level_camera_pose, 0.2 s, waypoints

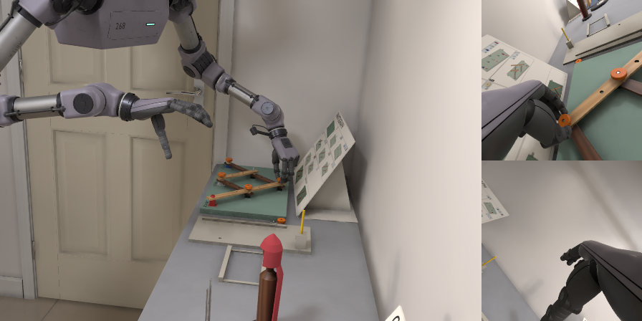R -102 344 1188, 65 71 -27, 75 -64 14, 96, tips 15 -12 123, 26 105 124, 5 106 125, -16 106 122, -40 102 103. L 175 627 1744, 0 100 2, -49 -2 87, 19, tips 15 -30 124, 22 -65 125, 5 -64 125, -12 -43 56, -28 -40 51. Base. Camera 690, 2 31 95, 100 -6 0
R475586547565571473575436514096t500500500i500500500m500500500r500500500l500500500 L544657686500600502451498587019t500500500i500500500m500500500r500500500l500500500 B500500500

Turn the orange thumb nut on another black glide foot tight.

L544657686500600501529499596003t501485495i499509498m500506498
